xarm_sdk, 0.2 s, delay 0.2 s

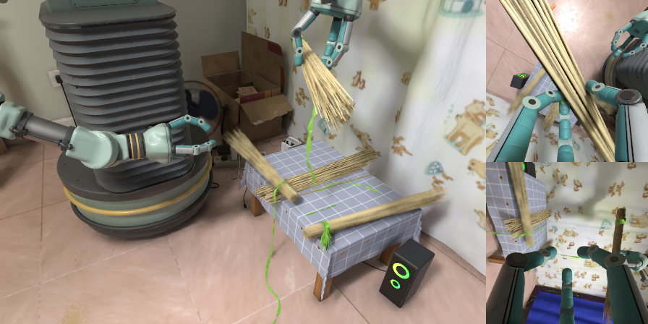R 439 121 463, 9 99 -13, 43 8 90, 38, tips 0 -27 147, 23 14 146, -23 13 146. L 580 328 652, 2 -25 -97, -47 -86 21, 28, tips 0 41 147, 8 -10 147, -8 -10 147. Camera 1063 -102 834, -74 38 -56, 47 88 -2
right.set_servo_cartesian([439.3, 121.3, 462.9, 98.0, -24.5, 171.6])
right.set_gripper_position(226)
right.move_thumb(0.0, -26.9, 146.7)
right.move_index(23.3, 13.6, 146.5)
right.move_middle(-23.2, 13.4, 146.4)
left.set_servo_cartesian([580.4, 327.9, 652.4, 167.5, -7.5, -26.9])
left.set_gripper_position(168)
left.move_thumb(0.0, 41.3, 146.7)
left.move_index(8.0, -9.6, 146.8)
left.move_middle(-7.9, -9.6, 147.0)

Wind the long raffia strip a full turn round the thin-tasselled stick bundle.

right.set_servo_cartesian([459.5, 140.8, 443.9, 100.8, -26.5, 170.1])
right.move_thumb(0.0, -27.0, 146.7)
right.move_index(23.4, 13.7, 146.4)
right.move_middle(-23.2, 13.6, 146.4)
left.set_servo_cartesian([527.0, 285.7, 671.2, 170.8, -7.4, -61.4])
left.set_gripper_position(79)
left.move_thumb(0.0, 11.7, 136.4)
left.move_index(-5.3, 10.4, 134.6)
left.move_middle(6.8, 8.0, 135.1)
